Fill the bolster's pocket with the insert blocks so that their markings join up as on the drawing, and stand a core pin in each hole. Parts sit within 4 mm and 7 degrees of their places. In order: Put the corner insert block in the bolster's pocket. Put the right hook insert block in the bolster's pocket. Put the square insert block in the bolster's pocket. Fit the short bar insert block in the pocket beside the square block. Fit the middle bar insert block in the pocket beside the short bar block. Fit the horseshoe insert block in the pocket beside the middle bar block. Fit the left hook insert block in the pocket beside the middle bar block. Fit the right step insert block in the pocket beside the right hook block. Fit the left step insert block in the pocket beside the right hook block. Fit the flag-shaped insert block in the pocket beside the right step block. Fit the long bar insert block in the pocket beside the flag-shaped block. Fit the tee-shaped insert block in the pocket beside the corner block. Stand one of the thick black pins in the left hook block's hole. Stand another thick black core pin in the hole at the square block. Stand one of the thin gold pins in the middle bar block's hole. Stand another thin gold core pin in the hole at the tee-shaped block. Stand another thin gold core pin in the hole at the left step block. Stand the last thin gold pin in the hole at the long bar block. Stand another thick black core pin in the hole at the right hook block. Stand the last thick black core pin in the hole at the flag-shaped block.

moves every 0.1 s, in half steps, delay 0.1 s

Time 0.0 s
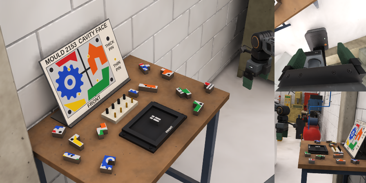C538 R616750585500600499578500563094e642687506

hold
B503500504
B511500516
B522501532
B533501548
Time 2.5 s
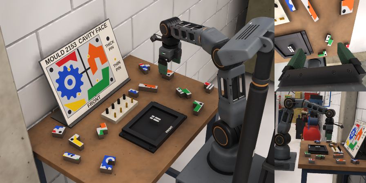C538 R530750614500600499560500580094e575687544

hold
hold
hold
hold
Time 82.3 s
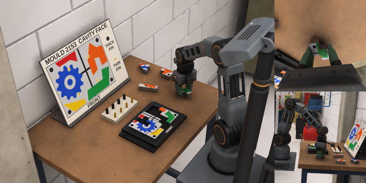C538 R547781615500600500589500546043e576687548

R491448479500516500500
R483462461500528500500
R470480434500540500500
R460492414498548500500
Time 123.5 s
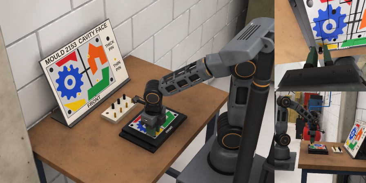C538 R510772541500600500559500581019e586685530

R465472540
R444488562
R431496577
R424500589
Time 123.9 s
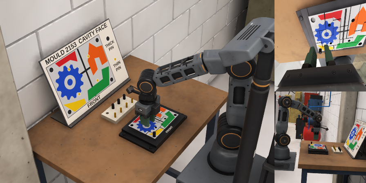C538 R503767549500600500559500580025e580685531

R422500589
R422502591
R420510592
R422526589
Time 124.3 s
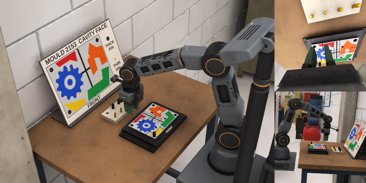C538 R485767569500600499559501580025e557690541

R422540587502498502500
R431546577
R446542562
R466526538
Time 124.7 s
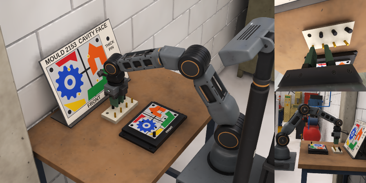C538 R471774585500600499559500581025e544698550

R481512519
R492502507
hold
R500500500500500500500
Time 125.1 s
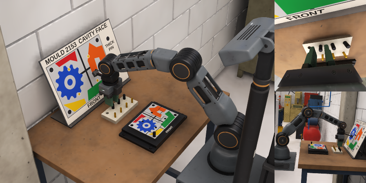C538 R467778590500600500559500581025e539703553

hold
hold
R500508500
R500518500
R500522500
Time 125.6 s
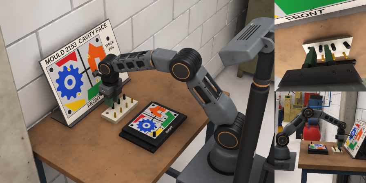C538 R467779590500600500559500581025e539703553

R500520500500500498494
R500514502
R498508502
hold
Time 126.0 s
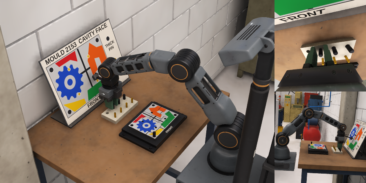C538 R466783590501600500559500581019e538705554

hold
R500500500500500500481
hold
hold
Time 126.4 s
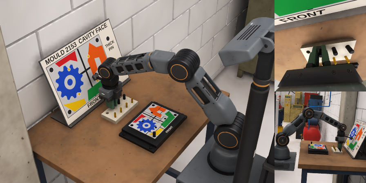C538 R466783590501600500559500581011e538705554

hold
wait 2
R500494500
R500486500
R502468498
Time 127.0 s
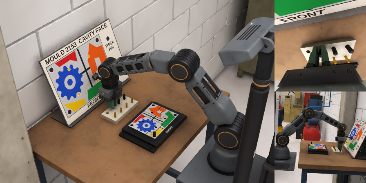C538 R466781590501600500559500581010e538704554

R504454496
R509452487
R516462475
R529478454
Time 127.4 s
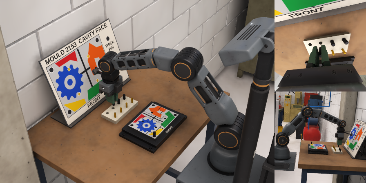C538 R468773588500600500559500581010e542701551

R540492437
R545498425
R551500420
R551500420
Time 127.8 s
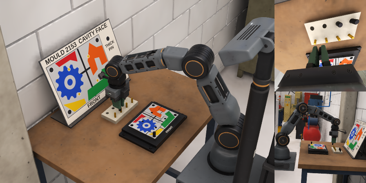C538 R477772573500600500559500581010e552693543

R549502423
R542504433
R533506448
R520506469
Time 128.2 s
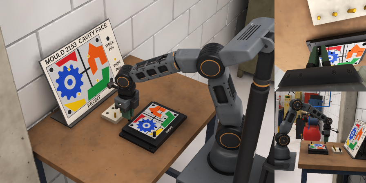C538 R486772559500600500559500581010e561689537

R509504485
hold
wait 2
R500500500
hold
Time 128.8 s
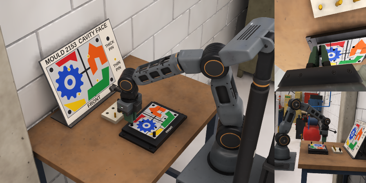C538 R487773557501600500559500581010e562688536

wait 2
R500502500
R500506502500500502500
R500510502
R500512500
R500512500
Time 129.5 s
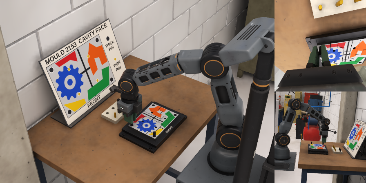C538 R487775557500600500559500581010e562688537

R500510500
R500510500
R500510500
R500510500
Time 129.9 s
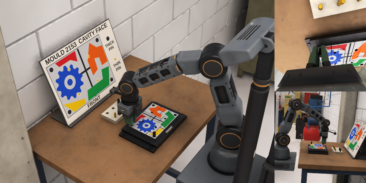C538 R487777557500600500559500581010e561689537

R500508500
R500504500500500500510
R500502500500500500509
hold
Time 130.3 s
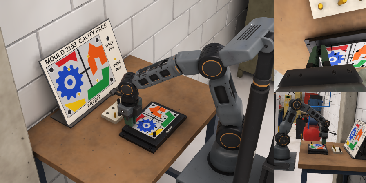C538 R487778557500600500559500581010e560689537

hold
hold
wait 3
R500490500
R500480500
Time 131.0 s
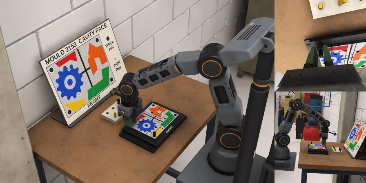C538 R487778557500600500559500581019e561689537

R500462502
R494448506
R481454519
R466476536
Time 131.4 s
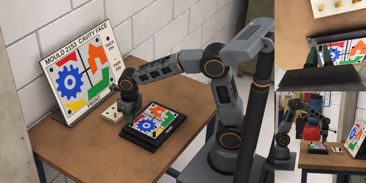C538 R487769558499600500559500581019e562688537

R451510553
R440534564
R440546564
R447544554500502500500
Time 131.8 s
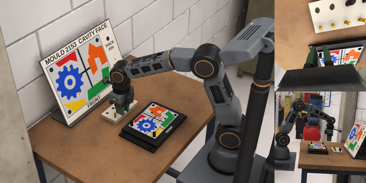C538 R478771568500600500559500581019e553692541

R466528534
R481514519
hold
hold
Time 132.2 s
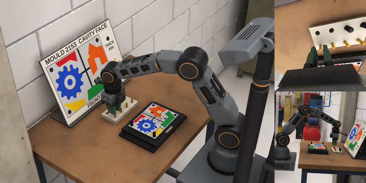C538 R470777576500600499559500580019e544698546

R500500500
hold
hold
R498510500
R498518500500498500500
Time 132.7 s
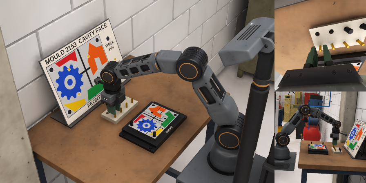C538 R470778576500600500559500580019e544698546

R498522498
R500520498500498500496
R500516500
hold
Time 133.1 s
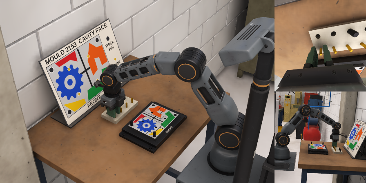C538 R469782576500600500558500581015e542699547

R500502500
R500500500500500500485
hold
hold
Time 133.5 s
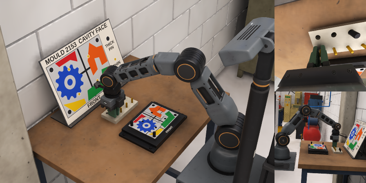C538 R469783576500600500558500581007e542699547

hold
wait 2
R500494500
R502484500
R504466498
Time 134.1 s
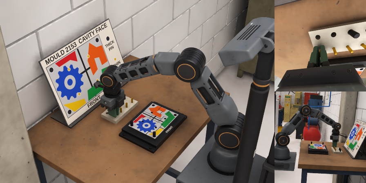C538 R469781576500600500558500581006e543699547

R510454495
R525458486
R545474477
R566488464
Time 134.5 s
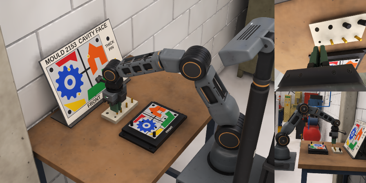C538 R473774574500600500558500581006e547696545

R583496456
R591500452
R593500452
R595500450
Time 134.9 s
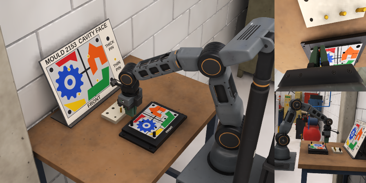C538 R493773563499600500558500581006e566687537

R593500452
R579500459
R562500466500500498500
R539500477
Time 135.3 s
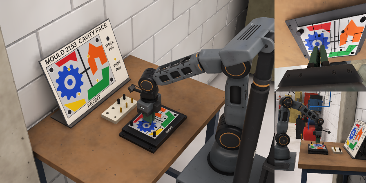C538 R509773555500600500558500581006e582685531

R521500489
hold
hold
hold
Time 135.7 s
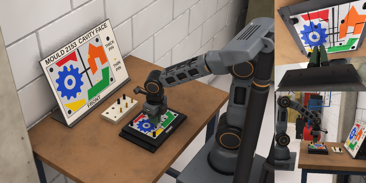C538 R512773553500600500558500581006e584685530

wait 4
R500502500
R500506500
R500510500
R500512500
